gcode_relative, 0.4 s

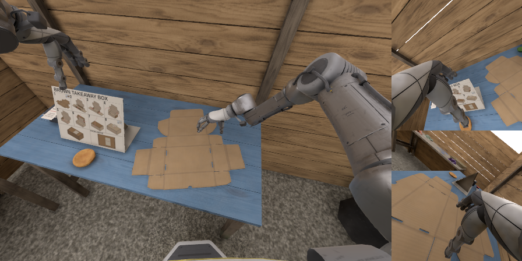R 676 -107 111, 1 18 -98, 10 98 18, 104, tips 9 -10 133, 25 112 135, 6 113 135, -11 113 131. L 587 333 510, 0 0 -100, -100 0 0, 104, tips 9 10 133, 25 -112 135, 6 -113 135, -11 -113 131. Base. Camera 135 -3 765, 64 -3 -77, -5 -100 0

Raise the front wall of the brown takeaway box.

T1 G91 G1 X13.4 Y-24.0 Z-12.3 A-2.2 B3.9 C-9.1 S103.7
